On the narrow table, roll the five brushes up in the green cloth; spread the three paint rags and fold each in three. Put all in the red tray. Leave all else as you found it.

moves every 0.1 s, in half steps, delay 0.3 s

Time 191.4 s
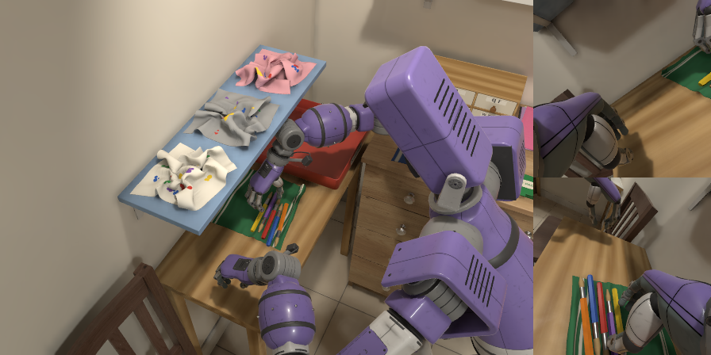C547 R490776482510599506420512441050t515515625i521579626m504580626r487580621e574727518 L469776417484598508588518455022t515472624i521435626m504435625r488434622e511738328

R489508465504468494500 L503500492
R489508465504468494500 L503500492
R489506465504468496500 L503500492
R489506465504468496500 L502500495
R490508467505470493500 L503500496
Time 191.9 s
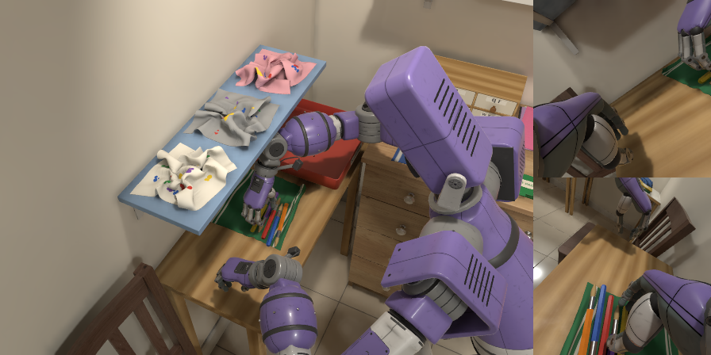C547 R487778473514598514443519420050t515515625i521579626m504580626r487580621e563726510 L470776415484598508588517455022t515472624i521435626m504435625r488434622e512737325

R494506479503482496500 L501500497
hold
R500500500500498500500
hold
hold
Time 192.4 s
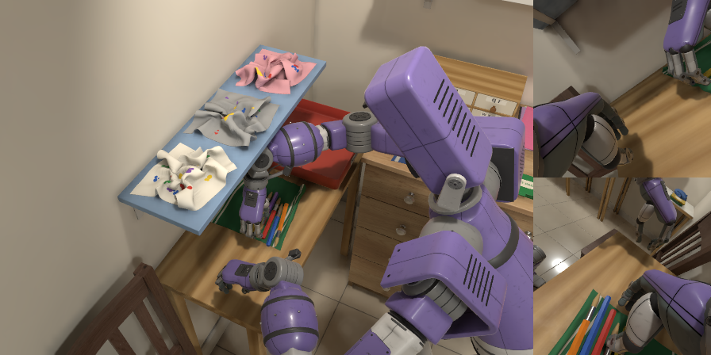C547 R485779465514597520465524410050t515515625i521579626m504580626r487580621e554726500 L470776414485598508588517455022t515472624i521435626m504435625r488434622e512736324

R495512498
R490522498
R492524497
R496520497
R502514499
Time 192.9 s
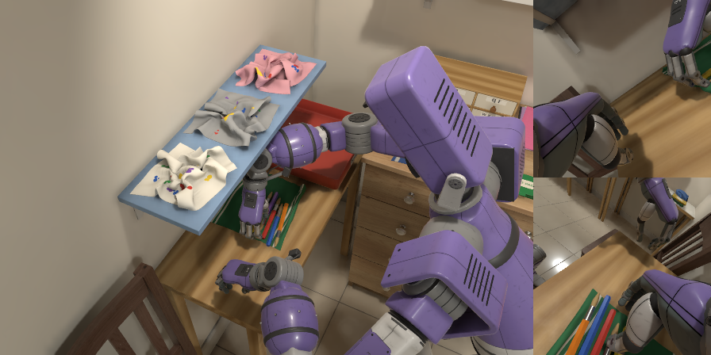C547 R484781465514597521466524409050t515515625i521579626m504580626r487580621e553726499 L470776414484598508588517455022t515472624i521435626m504435625r488434622e512736324

R501510502
R501506506
R505502509
R506500513
R505500515
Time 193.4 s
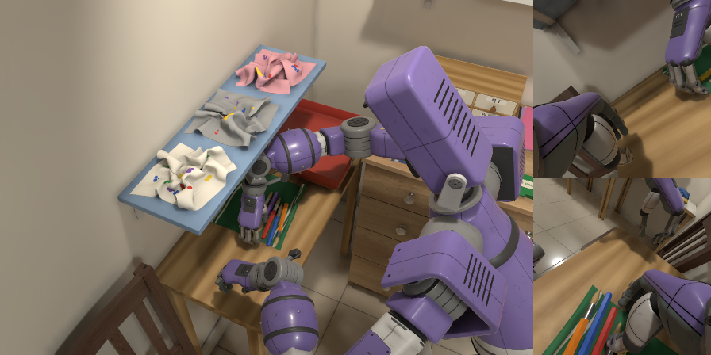C547 R484785465514597521466524409050t515515625i521579626m504580626r487580621e553728498 L470776414485598508588517455022t515472624i521435626m504435625r488434622e512736324

R506500517
R506500517
R506500517e509492513
R507500519
R507500519
